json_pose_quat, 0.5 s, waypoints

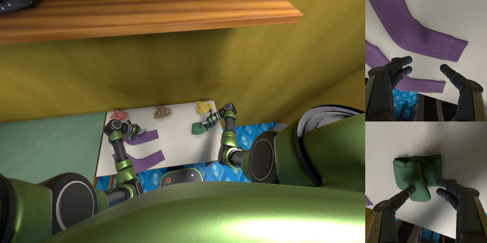R 463 -273 57, -1 31 -95, 2 -95 -31, 41, tips 0 -30 145, 12 29 147, -12 29 147. L 451 239 112, 0 0 -100, 27 -96 0, 56, tips 0 37 145, 12 -36 146, -12 -36 146. Base. Head -11 63. Camera 95 -13 945, 45 -9 -89, -19 -98 0
{"right": {"position": [0.463, -0.273, 0.057], "rotation": [0.157, -0.987, -0.010, 0.003], "gripper": 0.041, "thumb": [0.000, -0.030, 0.145], "index": [0.012, 0.029, 0.147], "middle": [-0.012, 0.029, 0.147]}, "left": {"position": [0.451, 0.239, 0.112], "rotation": [0.001, 0.991, 0.136, -0.003], "gripper": 0.056, "thumb": [0.000, 0.037, 0.145], "index": [0.012, -0.036, 0.146], "middle": [-0.012, -0.036, 0.146]}, "base": [0.000, 0.000, 0.000], "head": [-0.192, 1.098]}

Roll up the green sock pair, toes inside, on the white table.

{"right": {"position": [0.464, -0.288, 0.057], "rotation": [-0.001, -1.000, -0.010, 0.000], "gripper": 0.040}, "left": {"position": [0.452, 0.239, 0.112], "rotation": [0.002, 0.991, 0.136, -0.003], "thumb": [0.000, 0.038, 0.145], "middle": [-0.012, -0.036, 0.147]}, "head": [-0.193, 1.098]}
